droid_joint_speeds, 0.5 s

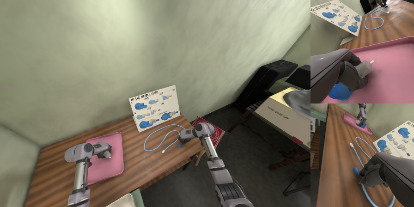R joints 26 18 76 54 -89 -63, 544 -301 21, -4 6 -100, 45 89 4, 0, tips 14 41 125, 20 48 125, 5 50 125, -12 42 57, -28 40 52. L joints 27 9 76 37 -83 -51, 580 256 20, -5 0 -100, -63 77 3, 17, tips 14 -30 123, 22 -61 125, 5 -62 124, -12 -44 55, -28 -40 51. Torso joints 469. Base. Head -13 44. Camera 240 -18 786, 70 -16 -70, -22 -98 0

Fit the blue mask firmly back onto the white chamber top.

[0.00, 0.00, 0.00, 0.00, 0.00, 0.00, 0.66, -0.001, -0.048, 0.007, 0.003, 0.037, 0.002, 0.000, 0.035, 0.003, 0.001, -0.004, 0.014, 0.001, -0.004, 0.011, 0.00, 0.00, 0.00, 0.00, 0.00, 0.00, 0.75, 0.000, 0.020, 0.003, 0.001, -0.020, 0.001, 0.000, -0.016, 0.003, 0.000, 0.001, 0.003, 0.000, 0.000, 0.000, 0.000, 0.000, 0.000, 0.000, 0.00, 0.00]
